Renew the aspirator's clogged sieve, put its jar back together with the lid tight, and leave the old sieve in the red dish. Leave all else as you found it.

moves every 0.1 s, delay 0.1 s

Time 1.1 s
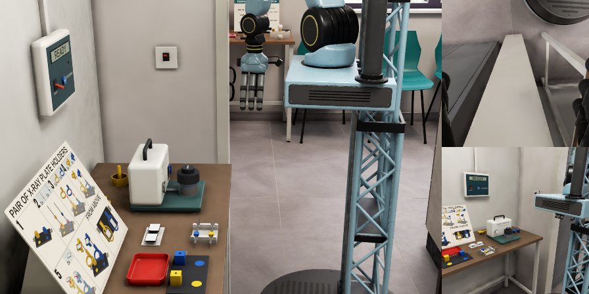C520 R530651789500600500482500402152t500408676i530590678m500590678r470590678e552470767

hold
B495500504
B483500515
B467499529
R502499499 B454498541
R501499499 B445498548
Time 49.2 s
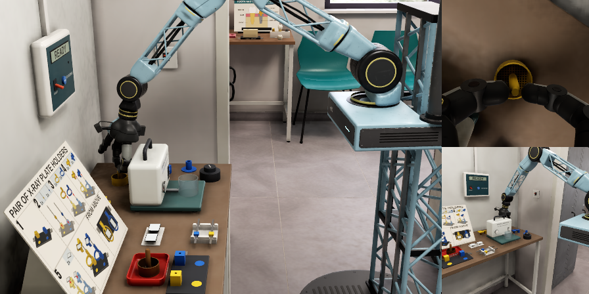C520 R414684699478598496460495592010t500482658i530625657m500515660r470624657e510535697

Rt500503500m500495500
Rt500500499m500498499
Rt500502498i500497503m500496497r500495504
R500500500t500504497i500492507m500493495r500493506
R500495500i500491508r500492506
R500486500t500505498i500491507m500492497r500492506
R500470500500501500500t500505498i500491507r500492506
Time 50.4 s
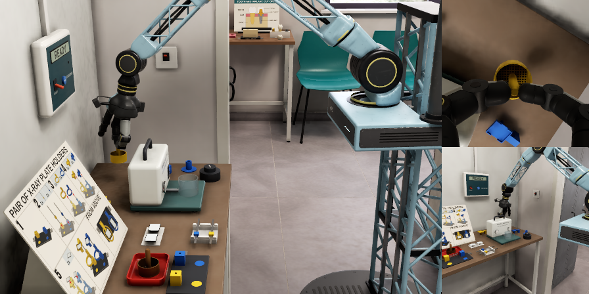C520 R415658700478598497464495593007t500483658i530608671m500513660r470605671e523518694

R528464507500503500500r500491504e531469503
R537473509500503499500i500499500r500493503e532469503
R546484511500503499500i500500499e533470503
R553492512i500499500e535471504
R556497508500502499500i500496502r500499501e534475502
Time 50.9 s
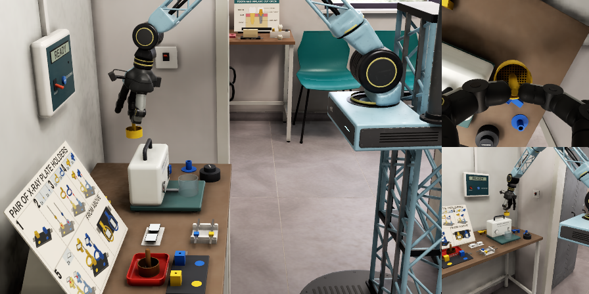C520 R430644703478598498469495595007t500483658i530604672m500513660r470595675e537505695

R553499501500503499500i500493504e532478499
R547500489501503499500e529481493
R543501478501503499500e526484487
R537500466500503499500e523487481
R531501456500503499500
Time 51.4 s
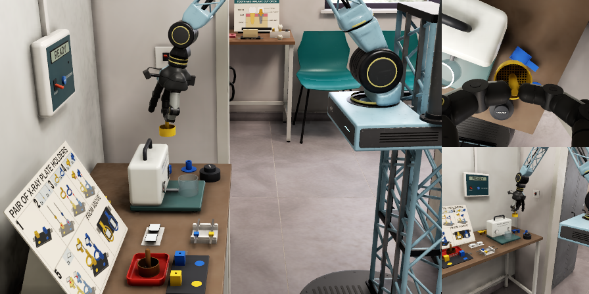C520 R457643701478597500473494596007t500483658i530599675m500513660r470595676e553493694

R525503450500502499500
R521507448500502499500
R517515454500503500500
R514524462500503500500
R509533472500502499500
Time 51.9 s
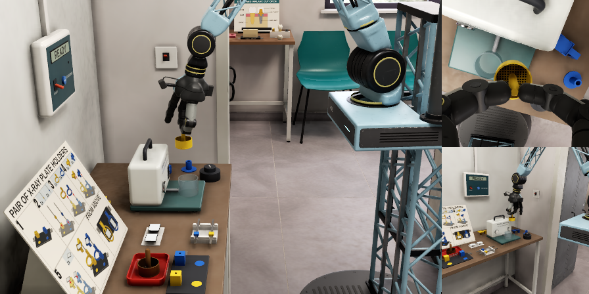C520 R470647675478598501479494598007t500483658i530598675m500513660r470595676e559492677

R506538482500502500500
R503533490499502500500
R502523496
R501513500
R501507500
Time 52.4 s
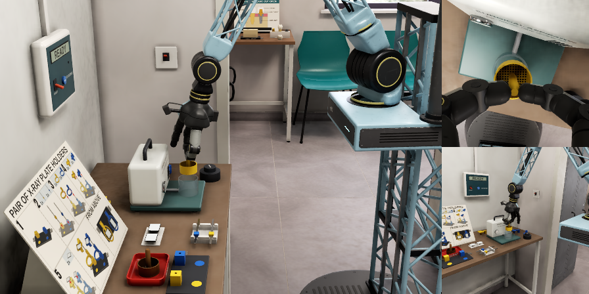C520 R473662668479598501482495598007t500483658i530598675m500513660r470594676e550498671

R500503499
hold
hold
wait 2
R500501500
R499502499
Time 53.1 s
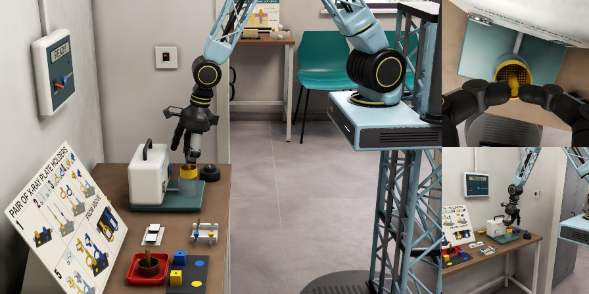C520 R473664668479598501482495598007t500483658i530598675m500513660r470594676e549499671

R498503499
R499503499
R499504499
R500505500
R500506500
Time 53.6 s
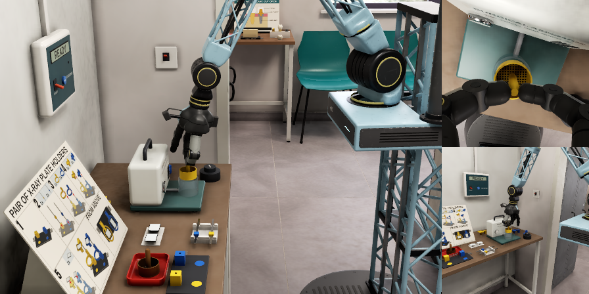C520 R472666667479598501482495598007t500483658i530598675m500513660r470594676e548500671

R500505500
R500503500
hold
hold
hold
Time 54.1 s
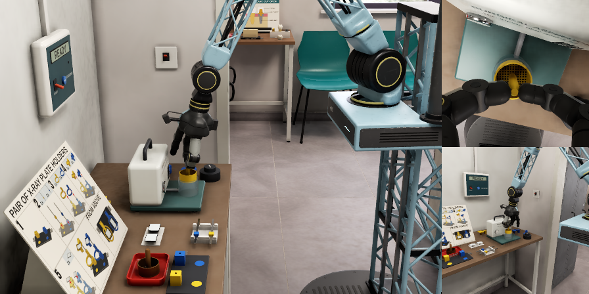C520 R472668667479598501482495598007t500483658i530598675m500513660r470594676e546501671

R500512500
R500523500
R500527500
R500521500t500504498i500499500m500494497
R501512500t500501499m500498499
R500506500t500499500i500501500m500501500
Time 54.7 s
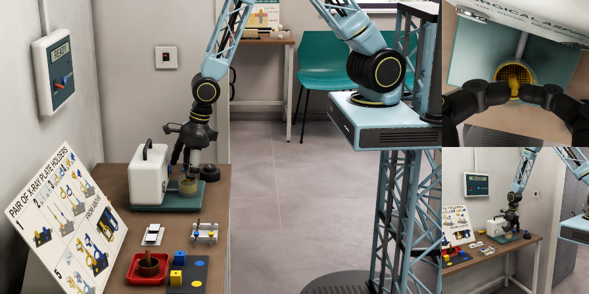C520 R472677667479598501482495598007t500483658i530598675m500513660r470594676e539506669

Ri500501500
Rt500499500m500501500
Rt500499500m500501500
Rt500496500m500503500
Rt500494500i500508495m500506500r500510495
R500499500t500498500i500514492m500502500r500516491
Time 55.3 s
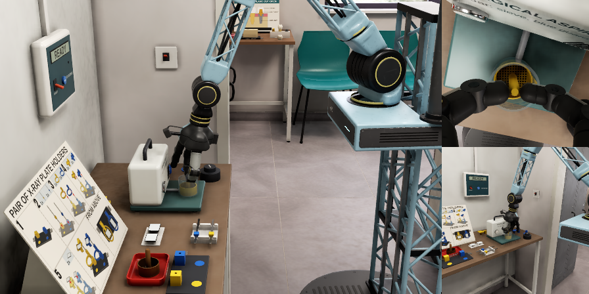C520 R472679667479598501482495598013t500480658i530599675m500516660r470595676e538507669

R500490500t500496500i500515491m500504500r500519489
R500480501500501500500t500496500i500513491m500504500r500518488
R500472507500502501500t500497500r500513491
R500472516500503502500i500505496r500510493
R499483533500505504500i500505496r500506495
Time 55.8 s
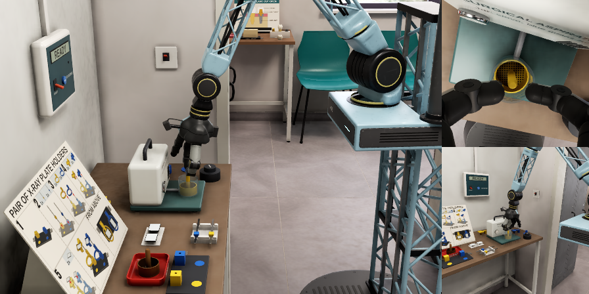C520 R472672668478598501483495598023t500475657i530615665m500522660r470618662e543503670

R499497548500507506500i500505496
R498507557500508506500i500505496
R498509558500509507500i500505495r500503497
R499509558500509507500i500505496r500504496
R500509558501509507500i500505496
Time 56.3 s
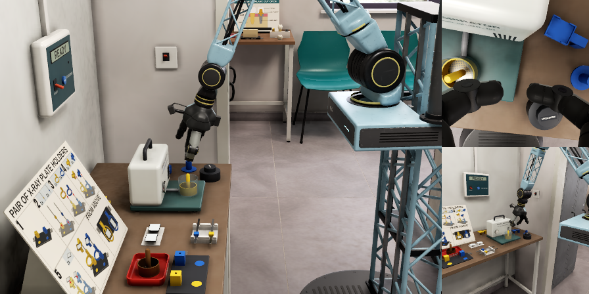C520 R471670692469595505496494600025t500475657i530621660m500523660r470622660e544500684

R498509559501509507500
R499510557500509508500i500501499e490508539
R499514549500510508500i500501499e487512534
R499519538500510508500r500505496e482516525
R500522523500509507500
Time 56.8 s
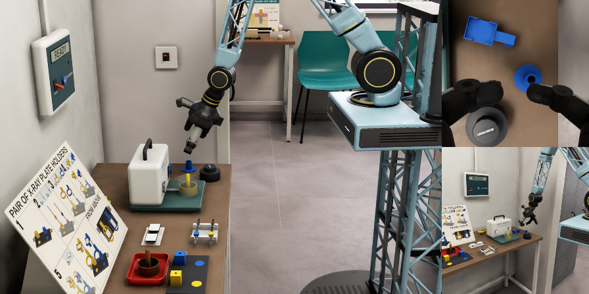C520 R471676723457590512515494599025t500475657i530623658m500523660r470622660e536506706

R500520510500507506500r500503497
R501512502501505504500
Rr500499501
R500500499
hold
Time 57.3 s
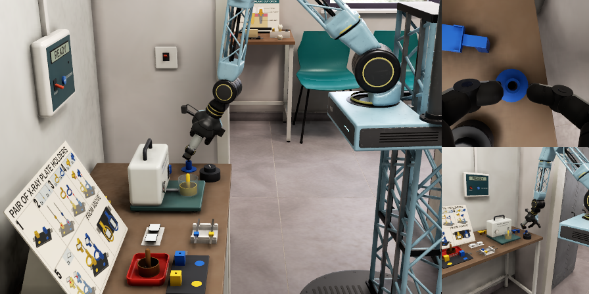C520 R471683727452586516524495597025t500475657i530623658m500523660r470625656e531511707

R500501500
R500508500
R499515501t500501500m500499500
R499518501t500505500m500495500
R500516500
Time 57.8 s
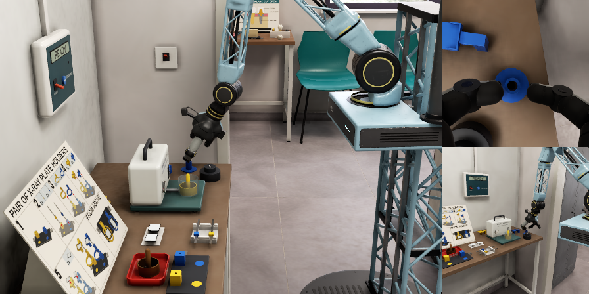C520 R471686728452586517524495597025t500475657i530623658m500523660r470624657e528513708

R501510500m500495500
Rt500503501m500495500
Rt500503500m500495500
Rt500499500i500501499m500499499
Rt500501498i500499500m500496497r500497502
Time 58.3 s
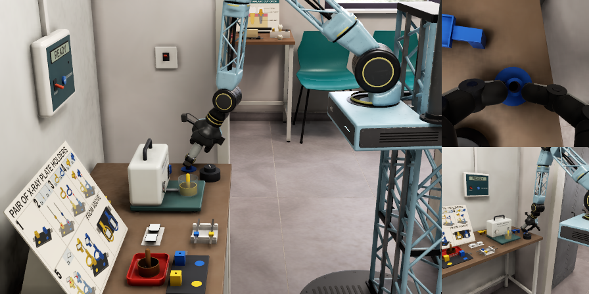C520 R470690728452586517524495597014t500479658i530623658m500517661r470624657e525517709

Ri500497502r500495504
Rt500503498i500497502m500495498r500493506
R500495500t500504498i500499501m500494498r500493506
R500488499499499500500i500500499r500492506
R501477494499497500500t500505498i500499500m500493497r500493505
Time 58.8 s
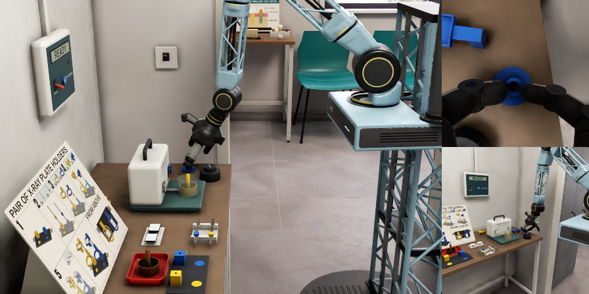C520 R470690728452586517524495597014t500479657i530615665m500516660r470618663e525516709

R502468488500494500500t500506498i500498501m500492497r500494504
R503468471500492500500t500506497i500492505m500491496r500493505
R505473455500491500500t500507497i500492505m500490495r500493505
R507478445500491500500i500492505m500489494r500493504
R507480442500491500500t500508496i500492505r500496502e521483462
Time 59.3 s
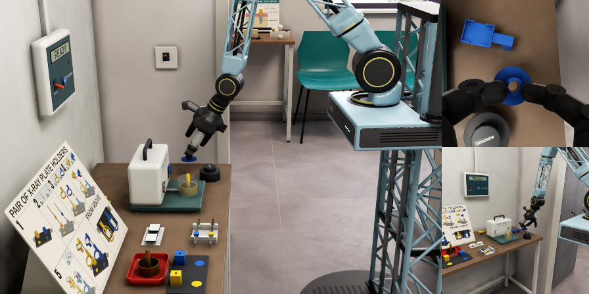C520 R472676716451586511514495599013t500479658i530609669m500516660r470607670e537505704

R507480442500491500500i500492505r500497501e522484463
R506480442500490500500i500491504r500496502
R507480443500490499500i500494503r500495503
R507481444500491499500i500496502r500494503
R506488450500491500500
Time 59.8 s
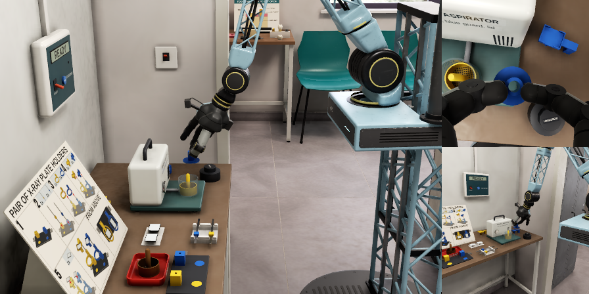C520 R475664683450587502495495600013t500479658i530597675m500516660r470600674e551495682

R505498460500492500500
R502507477499494500500
R501512489499496500500i500499500r500498500
R500511497499497500500
R500507500
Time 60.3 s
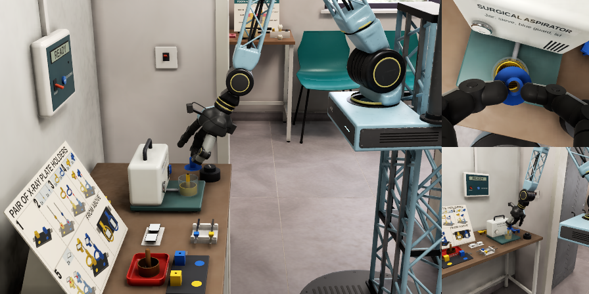C520 R477666668450586497484495599013t500479658i530595676m500516660r470595676e549497679

hold
hold
hold
R499500500
R498501499
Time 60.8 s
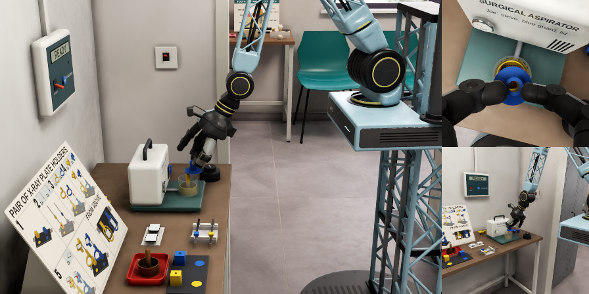C520 R477667668450586496484495599013t500479658i530595676m500516660r470594676e549497680

R496502499
R495502500
R495501500
R496501499
R495502499
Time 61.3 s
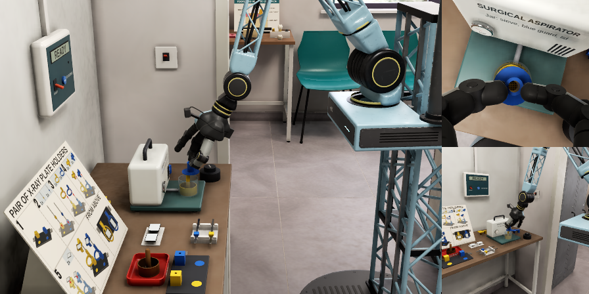C520 R475667668450586496484496599013t500479658i530595676m500516660r470594676e547498679

R495502499
R496502500
R499503500
R500504500
R500505500
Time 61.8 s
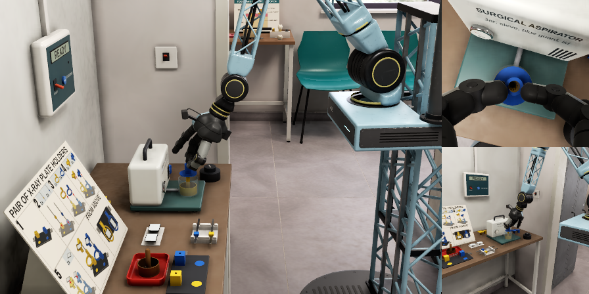C520 R473669668450586496484495599013t500479658i530595676m500516660r470594676e545500679

R500505500
R500505500
R500505500
R500505500
R500505500
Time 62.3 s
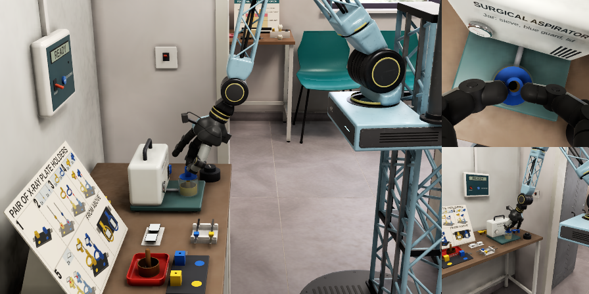C520 R473671668450586496484495599013t500479658i530595676m500516660r470594676e543501679

R500505500
R500504500
hold
hold
hold
R500508500
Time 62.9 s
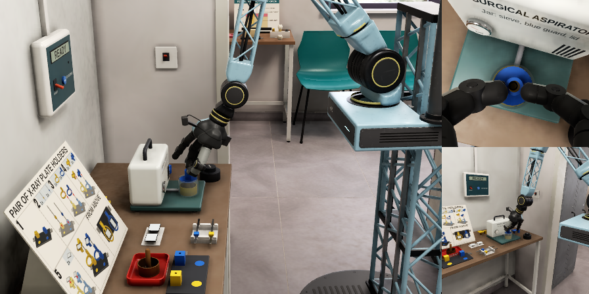C520 R473673668450586496484495599013t500479658i530595676m500516660r470594676e541503679

R500515500t500506497m500491496e488511494
R500513500t500502499m500497499e489510494
R500505500t500499500m500501500e495504498
Re499501500
Rt500498500
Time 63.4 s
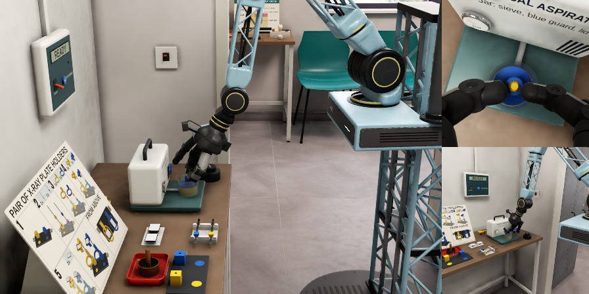C520 R473678668450586496484495599014t500479658i530595676m500516661r470594676e537506677

R500500499t500498500m500502500
Rt500496500i500512494m500505500r500513494
Rt500498500i500520489r500517491
Ri500520488r500520488
R500495500i500516489r500518488
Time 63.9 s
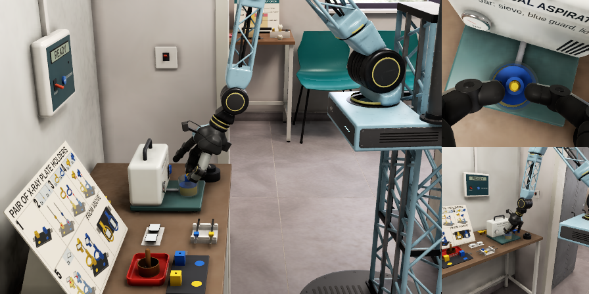C520 R473678668450586496484495599021t500476658i530609669m500521660r470607670e537506677

R500484500i500512491r500514490
R501475501i500508493r500509493
R501472501
R500479500i500502498r500502498
R499489500
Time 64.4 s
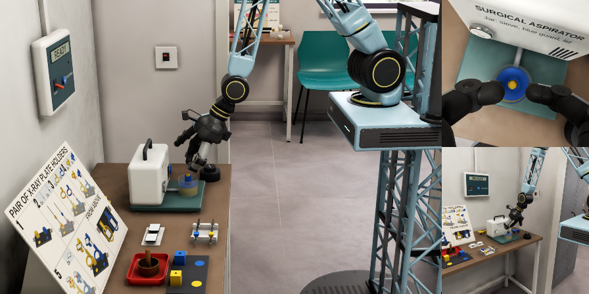C520 R473668668450586496484495599022t500476658i530623658m500521661r470623658e545500678

R500497500
Rr500503498
hold
Rt500498502i500499501m500502502r500501499
Rt500487512i500492507m500515512r500493506
